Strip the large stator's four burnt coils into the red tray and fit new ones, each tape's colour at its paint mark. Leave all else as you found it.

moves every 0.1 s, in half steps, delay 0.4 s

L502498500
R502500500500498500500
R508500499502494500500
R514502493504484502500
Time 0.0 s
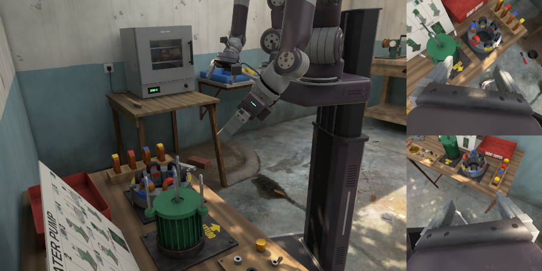C520 R514551551461564434410487541094e553447582 L514564430437575519532502595094e566458442

R523504487508474504500
R531506484510462507500
R541510485511452509500
R549512487515442509500
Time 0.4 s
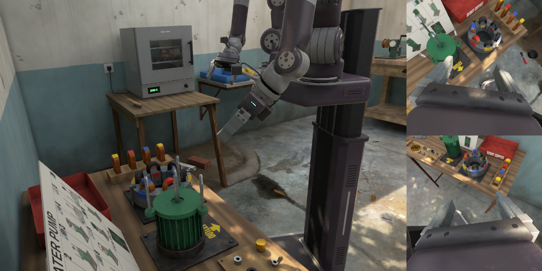C520 R515552551462565434409487539094e553447582 L514564430437575519532502595094e566458442

R555514493517432511500e495498488 L500498502
R560518502519422513500e495500488
R563522516521414515500e493500486
R560522530521406517500e491500485
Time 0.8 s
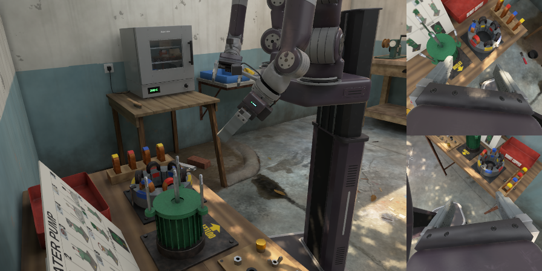C520 R523554547481569430402479506094e551447581 L514564430437575519532502595094e566458442

R553522545521400517500e491502483
R542522563523394515500e493502482 Le500500498
R527520576523392515500e495502480 Le498500496
R507516585525388518500e493500478
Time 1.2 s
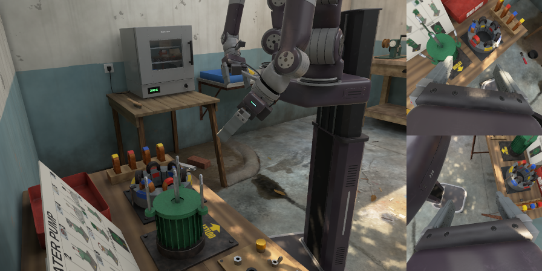C520 R536558549513578439420472447094e550447578 L514564430437575519532502595094e566458442

R480510589525386518500e496500476
R452504587525384516500
R429498580527382516500
R408490564527382516500
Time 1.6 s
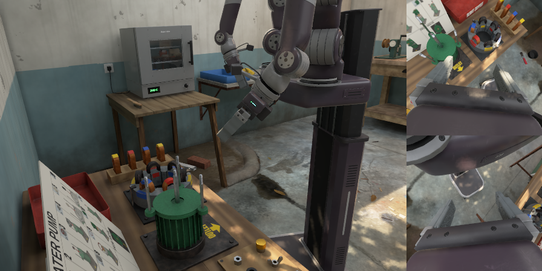C520 R543562561536588469476476406094e549448575 L514564430437575519532502595094e566457442

R391484545527384516500
R380476525527388514500
R376472500527392514500
R377468478527394514500
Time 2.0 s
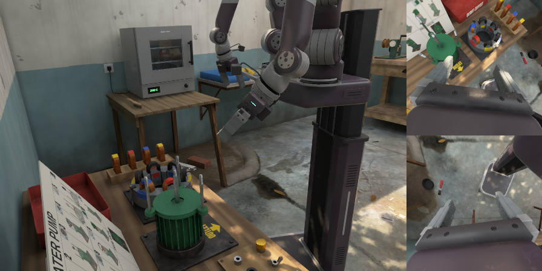C520 R531563581527594522569497427094e548448570 L514564430437575519532502595094e566457442

R384464457525400512500
R394462439525406512500
R404462428525412514500e501500482
R421464421523420511500
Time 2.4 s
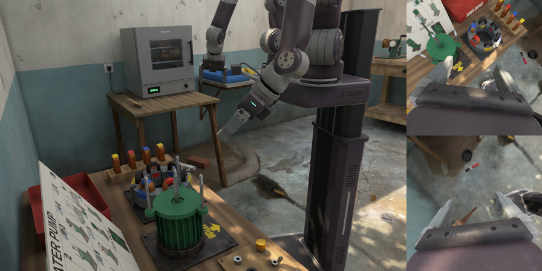C520 R505558584488588547599512503094e548449565 L514564430437575519532502595094e566457442

R437468420521428511500
R451472423519436511500 L502500502
R462474428515446509500
R474480438514456507500
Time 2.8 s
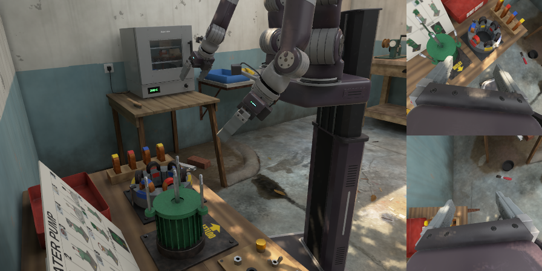C520 R483551570450577540573512567094e548449561 L514564430437575519532502595094e566457442

R481484451510464507500
R488488465508474504500
R495492480504486502500
R499494492500494502500
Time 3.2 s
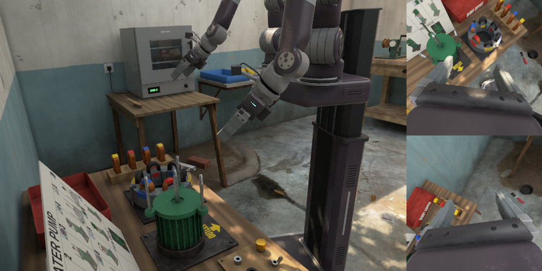C520 R473545553431568524536504593094e549450558 L514564430437575519532502595094e566457442

hold
hold
hold
hold
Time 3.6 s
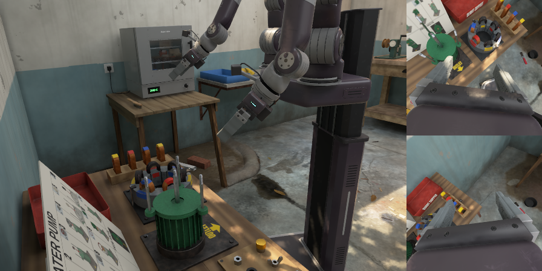C520 R470544547426566516521500598094e550450557 L514564430437575519532502595094e566457442

hold
R504498504
hold
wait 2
B500499502
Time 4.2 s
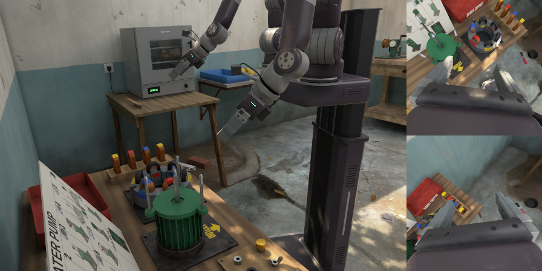C520 R470543546426565515520500598094e550450557 L514564430437575519532502595094e566457442

B502497509
B504493520
B507489532
B509485543
B512481553
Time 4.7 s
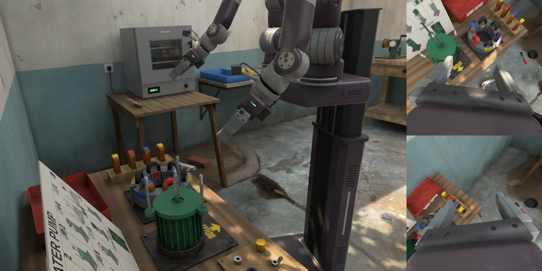C520 R470543546426565515519500598094e550450558 L514564429437575519532502595094e566457442

B514478561
B515476568
B516475573
B517474576
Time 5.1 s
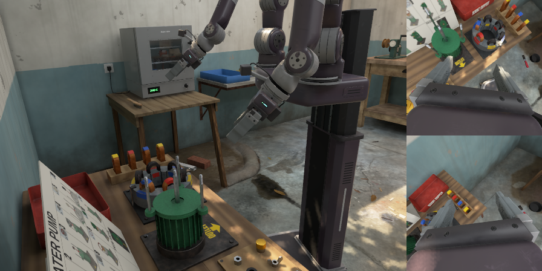C520 R467543540425565509512500599094e544450557 L518564427436575515525502597094e570457443

B518473577
B518473577
B517474574
B515476569
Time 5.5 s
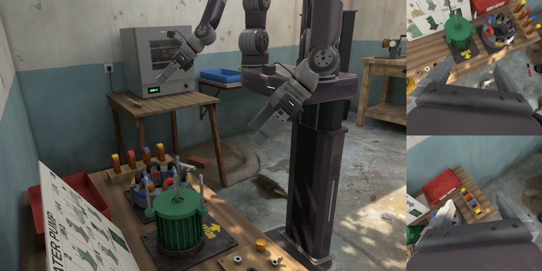C520 R457543521425565493490500600094e531450555 L533564422434575500503502600094e579457448

B514478563
B512481556
B510484547
R502498502 B508488535
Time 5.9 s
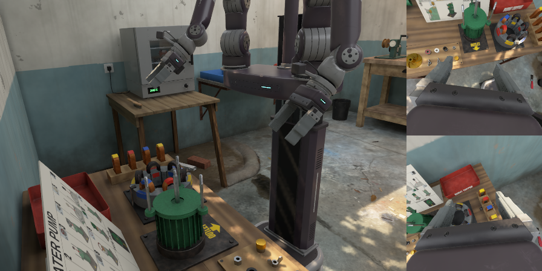C520 R453543501428565477470500595094e516450549 L547564420435575487482502598094e588457456

B505491524
B502495512
hold
hold
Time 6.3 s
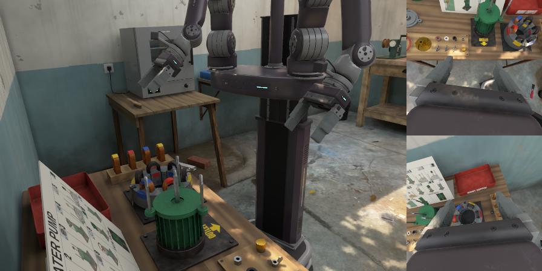C520 R452543482434565464452500588094e507450542 L561564420439575474463502593094e594457463

hold
hold
hold
hold
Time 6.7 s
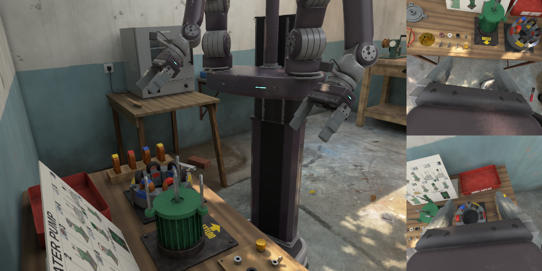C520 R453543478435565461448500585094e504450540 L564564421441575471459502591094e595457465

hold
hold
hold
R500506502e500506500 L500504502e500506500
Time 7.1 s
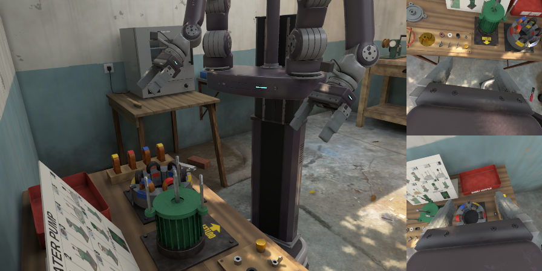C520 R453543478435565461448500585094e504450540 L564564421441575471459502591094e594457465

R500516502e500516500 L500514502e500516500
R500526502e500528500 L500526502e500528500
R500534502e500536500 L500536502e500536500
R500544504e500544498 L500544502e500544498
R500552504e498550496 L500550502e500550494
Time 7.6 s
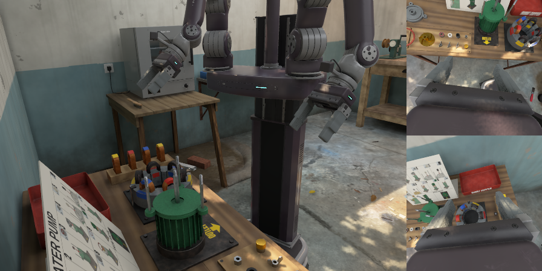C520 R453544478435565461448500585094e504451540 L564565421441575471459502591094e594458465

R500550502e498550496 L500548502e500550496
R500546502e500546498 L500544502e500546500
R500542504e500544502 L500542504e500544502
R500544504e500546500 L500544504e500546500
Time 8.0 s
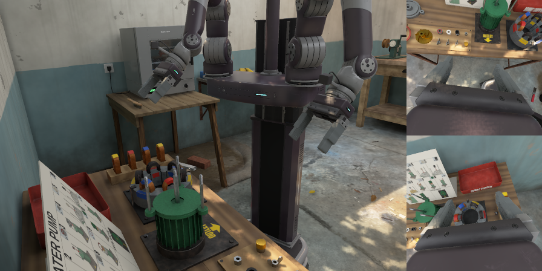C520 R453552478435565461448500585094e504459540 L564573421441575471459502591094e595466465

R500544502e500546500 L500544502e500546500
R500542502e500544500 L500542500e500544502
R500540502e500542502 L500540502e500542502
R500542502e500544500 L500540502e500542500
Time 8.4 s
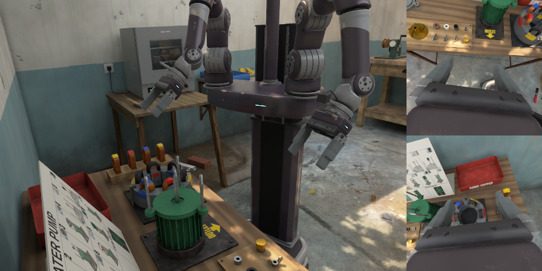C520 R453563478435565461448500585094e504469539 L564584421441575472459502591094e595476464

R500542504e500544500 L500540502e500542500
R500542504e500542500 L500540502e500542500
R500540502e500542500 L500540502e500542500
R500540502e500542500 L500540502e500542502
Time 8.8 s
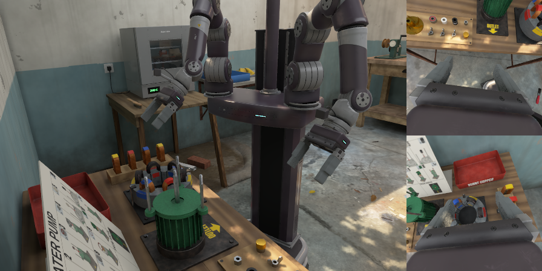C520 R453572478435565461448500585094e504479539 L564593421441575471459502591094e595486464

R500540502e500542502 L500538502e500542502
R500540502e500544502 L500540502e500542500
R500538502e500542502 L500540502e500542500
R500534502e502538504 L500534502e500536504
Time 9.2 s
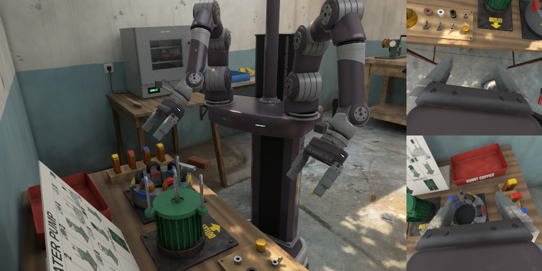C520 R453582478435565461448500585094e504488539 L564603421441575471459502591094e595496464

R500524502e502530506 L500522502e499528508
R500512502e502516504 L500510504e499518508
Le500508502
L500500502
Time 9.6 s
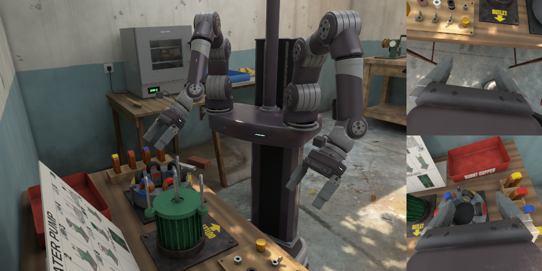C520 R453591478435565461448500585094e504498539 L564612421441575471459502591094e595505464

hold
hold
hold
R498512504500500500460
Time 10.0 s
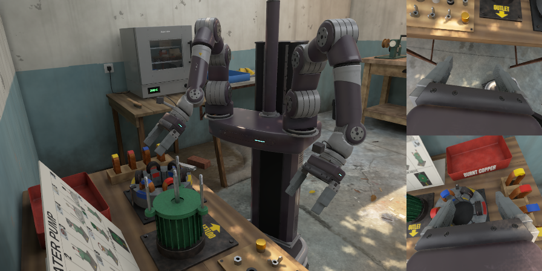C520 R453594478435565460448500585094e504502540 L564615421441575471459502591094e594509466

R496528506500502500460
R494546506500502500469
R496556504
R498554502
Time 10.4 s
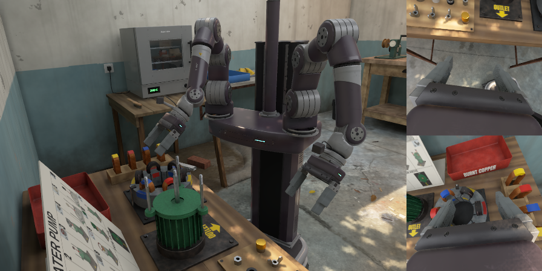C520 R453594478435565461448500585094e504502540 L564615421441575471459502591094e594509465

R500544502
R502532502
R502524504
hold
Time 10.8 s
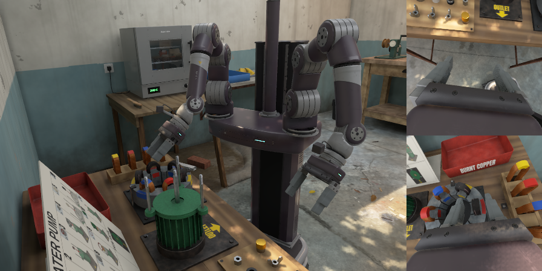C520 R452604478435565461449500586049e502507535 L564615421441575471459502591094e594509465

R500502502
hold
hold
hold
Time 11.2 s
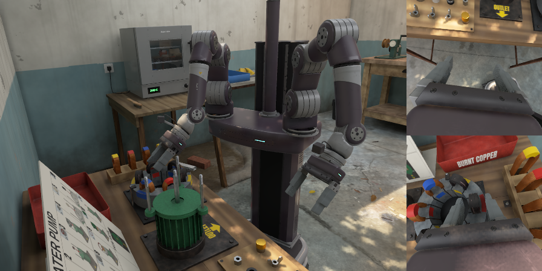C520 R452612478435565461449500586049e501513531 L564615421441575471459502591094e594509465

R500502502500500500460
R500502502500500500460
R500502500500500500460
hold
R500498502
R500494502
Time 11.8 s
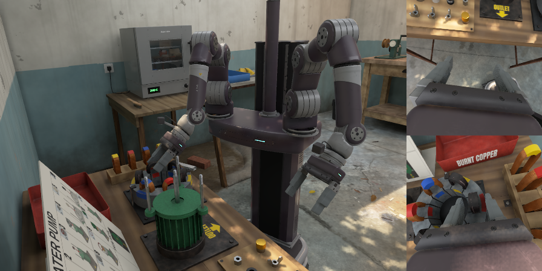C520 R452612478435565461449500586049e501513531 L564615421441575471459502591094e594509465

R500482502498500500465
R500464502
R500438502
R500416502
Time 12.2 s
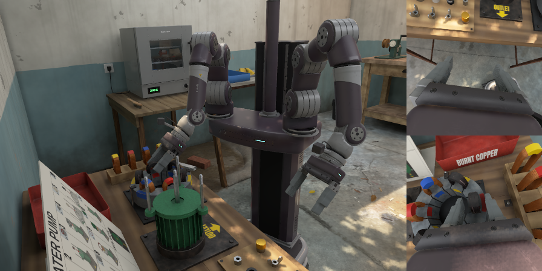C520 R452613478435566461449500586035e501513531 L564615421441575471459502591094e594509465

R496406500
R484408493496500500500
R457432475488502495500
R431460456481502491500
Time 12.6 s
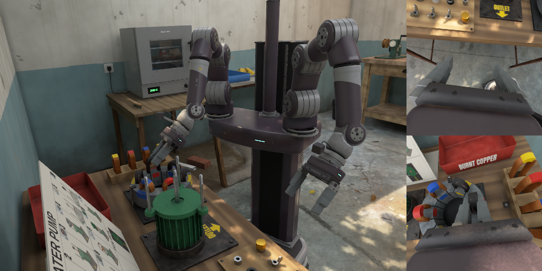C520 R452605478435565461449500586018e502508535 L564615421441575471459502591094e594509465

R417482447477500489500
R413498444477500489500
R411504444477502487500
R413504446477502485500
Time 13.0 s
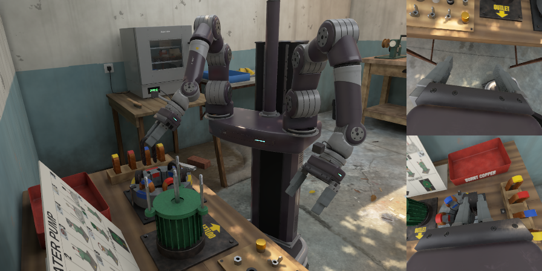C520 R448588475436565459449505586018e503499542 L564615421440575471459502591094e594509465

R413502446477500485500
R413502446479500485500
R413502444479500483500
R413502444479500481500
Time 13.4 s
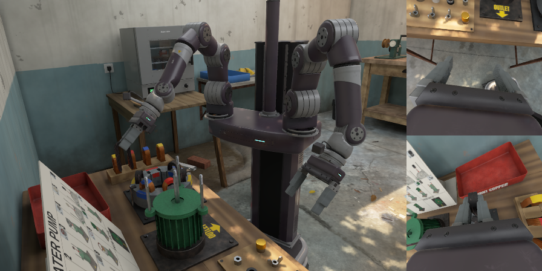C520 R432587464442564450451521584018e493506536 L564615421441575471459502591094e594509465

R413502444479500481500
R415506445481500481500
R425524451483500483500
R438544460485502485500
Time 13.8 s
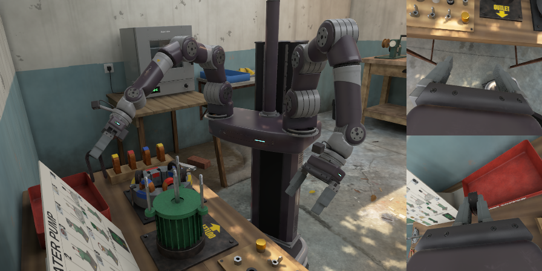C520 R410589450451563439456542579018e479518529 L564615421441575471459502591094e594509465

R461564476491502491500
R483576491494500496500
R496572498
R500564502
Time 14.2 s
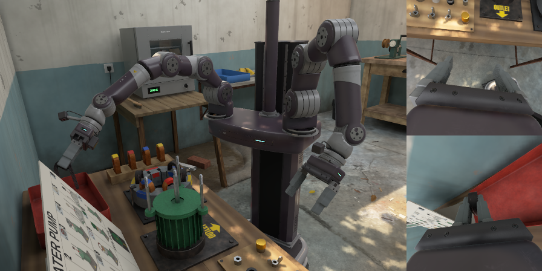C520 R393592438461562431464558573018e463531521 L564615421441575471459502591094e594509466

R502548502e498548498 Le498500496
R502532502
R502514502
hold
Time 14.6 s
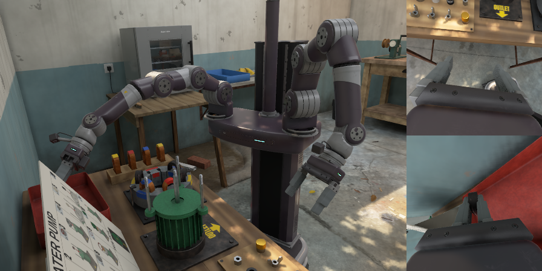C520 R387606434464560429467563570018e457548518 L564615421441575471459502591094e595509466

hold
hold
hold
R504496502
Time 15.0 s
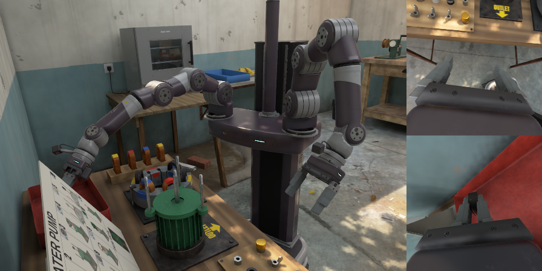C520 R387616434464560429467563570018e457555518 L564615421441575471459502591094e595509465

hold
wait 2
R500498500500500500531
hold
R502498502
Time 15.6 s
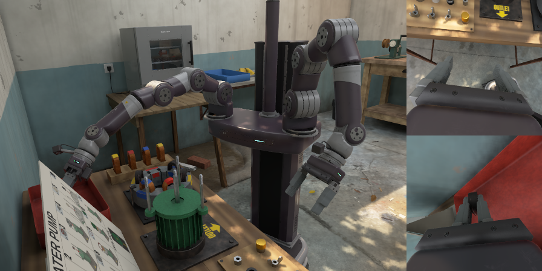C520 R387616434464560429467563570018e457555518 L564615421441575471459502591094e595509465

hold
R505490510
R513480523
R518454529
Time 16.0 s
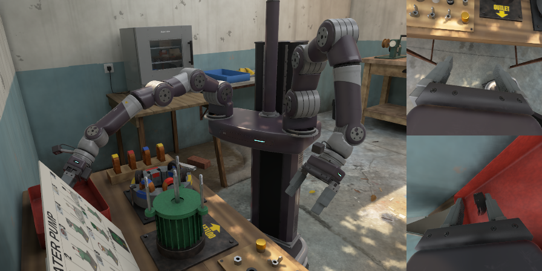C520 R387616434464560429467563570050e457555517 L564615421441575471459502591094e595509465

R520426525502498502500
R535420520504490506500
R563442520507480510500
R585468521511472515500
